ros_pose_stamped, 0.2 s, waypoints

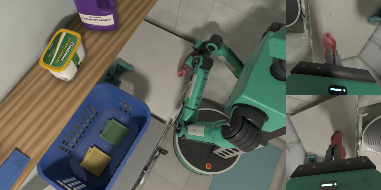R 411 -235 160, 43 -2 -90, -90 1 -43, 6. L 409 -133 160, 43 -19 -88, 90 -1 44, 5. Base. Camera 293 577 1403, 19 -31 -93, -87 -49 -2
right_pose: {position: {x: 0.4110, y: -0.2350, z: 0.1598}, orientation: {x: -0.684, y: 0.695, z: -0.162, w: 0.151}}
right_gripper: {position: 0.0058}
left_pose: {position: {x: 0.4086, y: -0.1325, z: 0.1599}, orientation: {x: 0.704, y: 0.667, z: 0.094, w: 0.225}}
left_gripper: {position: 0.0046}
base: {forward: 0.0000, left: 0.0000, turn_left: 0.000}

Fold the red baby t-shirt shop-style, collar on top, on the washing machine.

right_pose: {position: {x: 0.4115, y: -0.2350, z: 0.1593}, orientation: {x: -0.685, y: 0.695, z: -0.161, w: 0.151}}
right_gripper: {position: 0.0048}
left_pose: {position: {x: 0.4092, y: -0.1324, z: 0.1596}, orientation: {x: 0.705, y: 0.667, z: 0.094, w: 0.224}}
left_gripper: {position: 0.0005}
base: {forward: 0.0000, left: -0.0002, turn_left: 0.000}
